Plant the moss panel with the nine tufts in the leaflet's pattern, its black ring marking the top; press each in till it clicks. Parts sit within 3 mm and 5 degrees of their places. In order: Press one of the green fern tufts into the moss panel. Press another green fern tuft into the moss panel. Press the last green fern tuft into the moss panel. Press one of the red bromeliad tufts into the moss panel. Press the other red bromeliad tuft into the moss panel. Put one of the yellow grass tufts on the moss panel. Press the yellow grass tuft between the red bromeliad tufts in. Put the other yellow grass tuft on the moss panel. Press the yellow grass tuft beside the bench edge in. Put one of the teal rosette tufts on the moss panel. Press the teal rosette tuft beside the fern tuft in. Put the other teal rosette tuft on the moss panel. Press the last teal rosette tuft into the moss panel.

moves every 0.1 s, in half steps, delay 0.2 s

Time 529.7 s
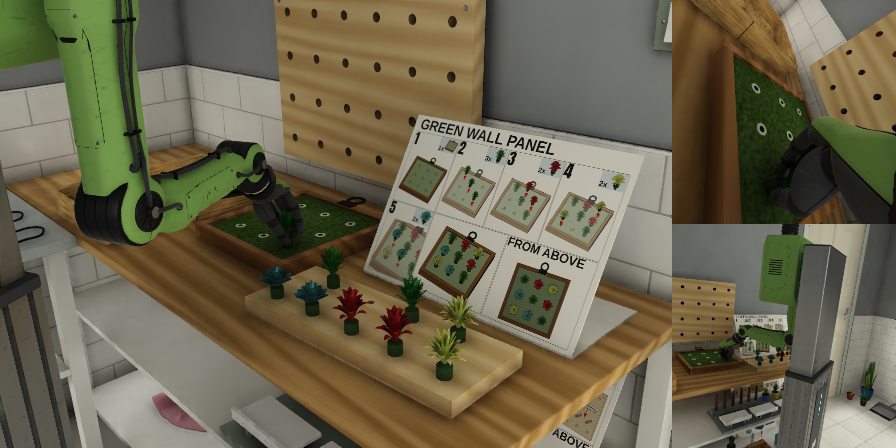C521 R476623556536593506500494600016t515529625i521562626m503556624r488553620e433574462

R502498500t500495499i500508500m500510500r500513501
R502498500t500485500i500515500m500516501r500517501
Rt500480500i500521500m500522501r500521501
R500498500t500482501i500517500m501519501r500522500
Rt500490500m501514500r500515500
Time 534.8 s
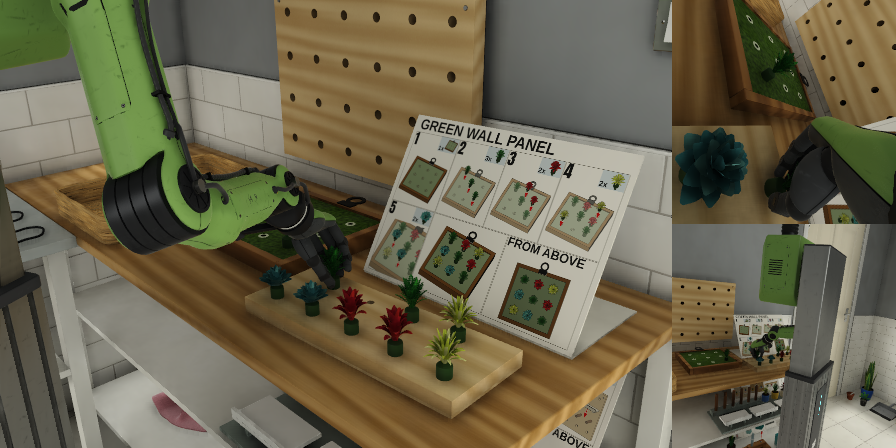C521 R498625513540592497516496599017t515527624i521560626m504557626r487556622e456560423

R500498498t502521494i499487496m500496498r501497499
R500476500
R500448500t501519494i498486495
R499420502499498496500r500498499
R496406509499496494500
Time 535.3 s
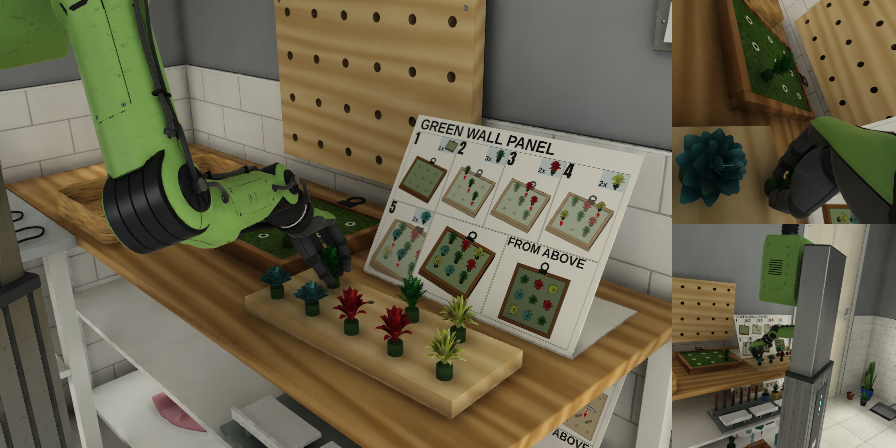C521 R498623513540592497516496599014t516529625i521559627m504557625r488552622e457559423

R491410533501498494500
R487426557505502495500
R483454582506502499500
R482480597506500501500
R482494605505498503500
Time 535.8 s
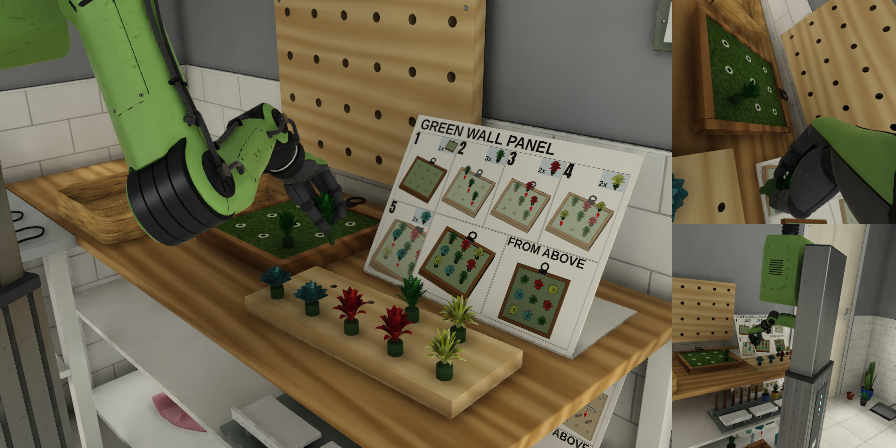C521 R496600522544590499515493599014t515529625i521559627m504557625r488551621e459562429

R482498605503494503500
R480498606501492504500
R479500604501490504500
R479500604501488504500
R479500604500486502500
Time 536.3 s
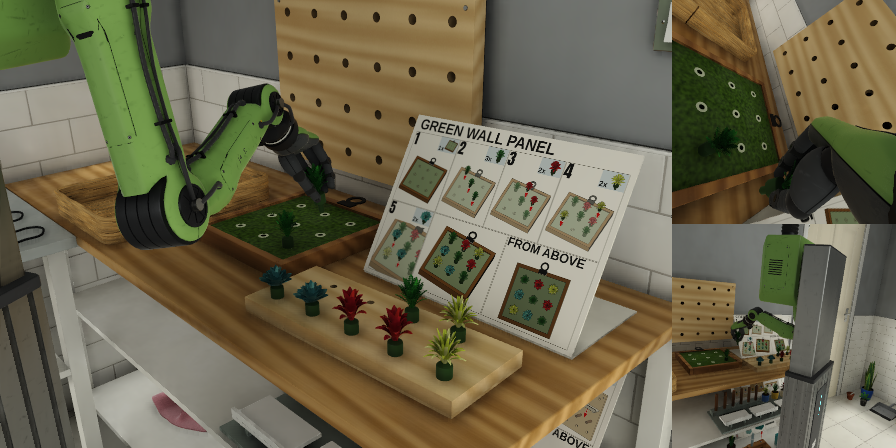C521 R491598550541591503511491599014t515529625i521559627m504557625r488551621e447573460

R479498604500486502500
R478498604500486502500
R478498604499484502500
R478500606498484500500
R478500606500484500500
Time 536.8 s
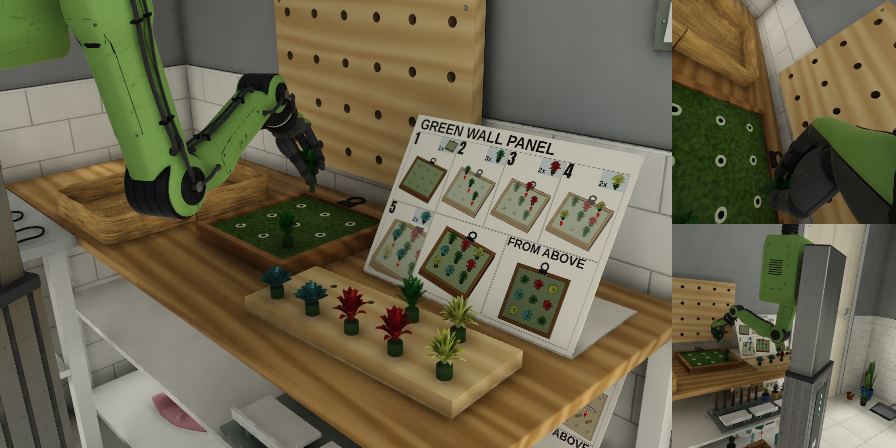C521 R486598578538592508498492600014t515529625i521559627m504557625r488551621e443571488

R477502602500484500500
R478518596500486500500
R481538585500488498500
R485558557500492498500
R490566529
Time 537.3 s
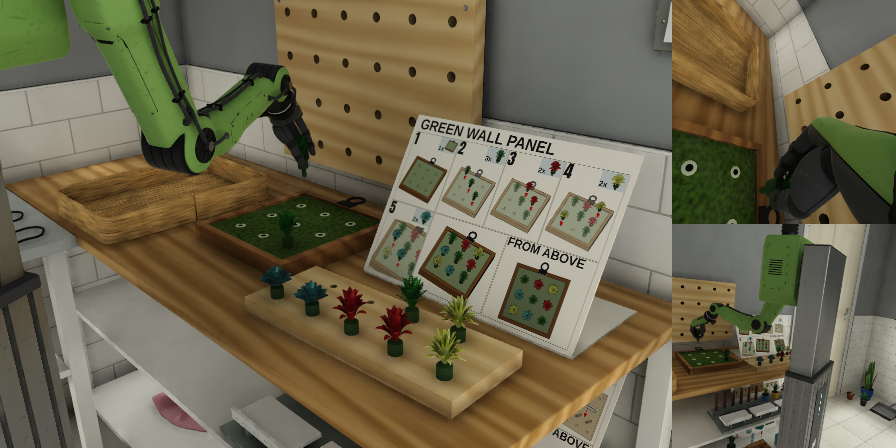C521 R481601606537592512484494598014t515529625i521559627m504557625r488551621e445560511

R496558509
R498542500
R500524498
hold
hold
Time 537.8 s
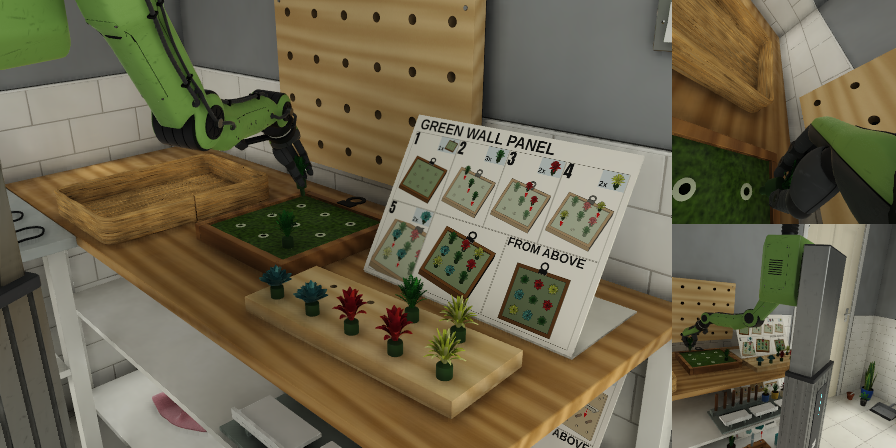C521 R480615612537592513481494598014t515529625i521559627m504557625r488551621e446557515

hold
R499504502494506510500
R499508504490512517500
R501508504493510512500
R500510500
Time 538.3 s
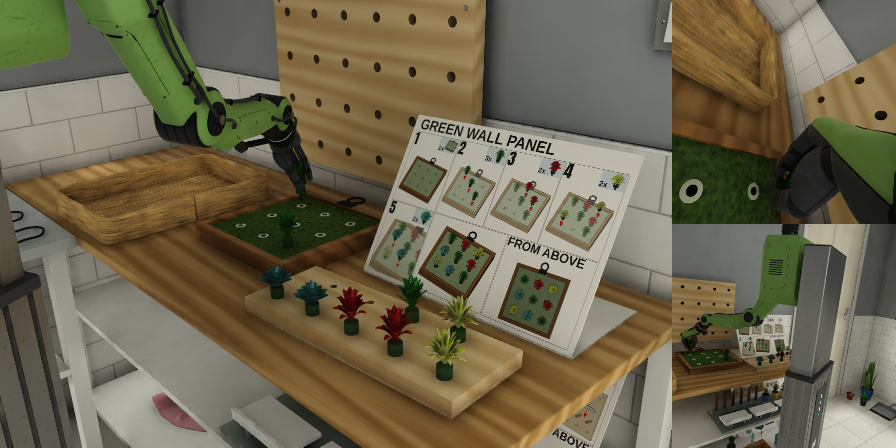C521 R480616612534594509485496599014t515529625i521559627m504557625r488551621e447556516

R500508500
R500508500
R500516500
R500522500
R500514500
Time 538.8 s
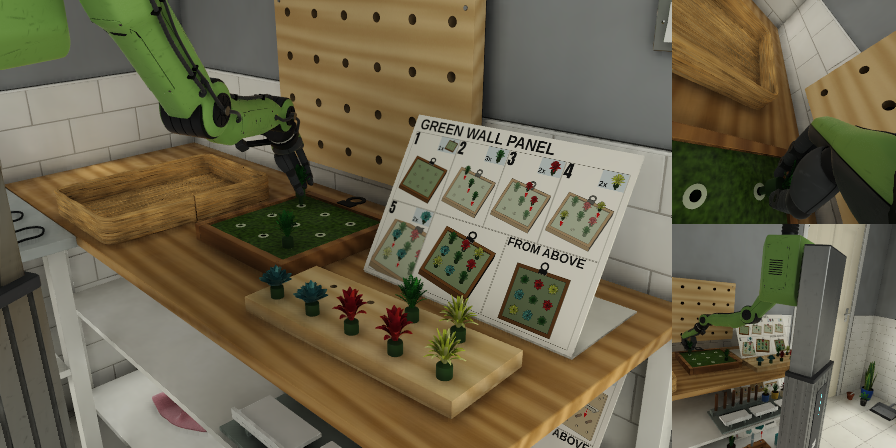C521 R480619612531595506488498599014t515529625i521559627m504557625r488551621e449554519

hold
R500500500
hold
hold
R500508500t501522492i499483493
R500516498t503531488i499478491m501493497
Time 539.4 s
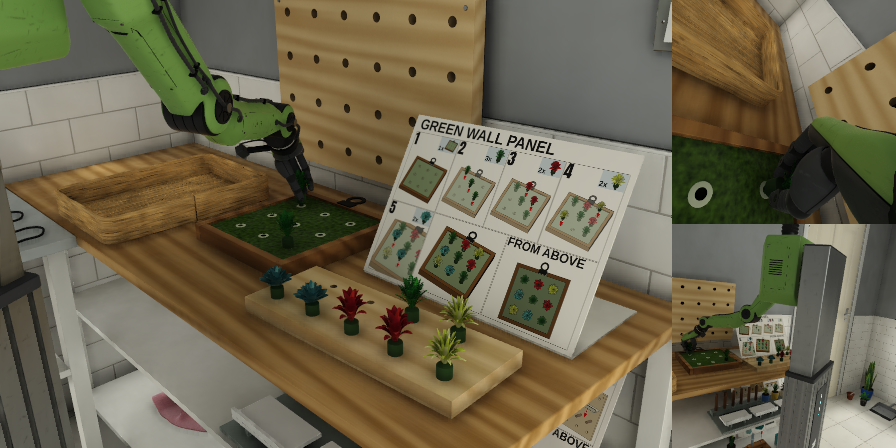C521 R480621612531595506488498599014t515529625i521559627m504557625r488551621e449553520

R499522496t503532487i499478490r500498499
R499526494500502500500
R496534491
R495544487
R495544487t505531487i497480491m500492496r501498499
